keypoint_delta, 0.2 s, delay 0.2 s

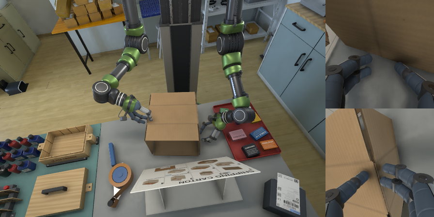R -153 652 441, 44 89 -10, -87 45 20, 20, tips 0 -27 146, 12 13 145, -12 7 143. L 134 807 415, -65 69 -33, -26 21 94, 37, tips 0 34 148, 12 -21 147, -12 -21 147. Base. Camera 1611, -8 79 61, 99 11 0

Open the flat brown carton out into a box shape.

R567510493499501499491503502t500507498i500509501m500512503 L521498519491489484505485479t500503501i500500500m500500500 B500500500
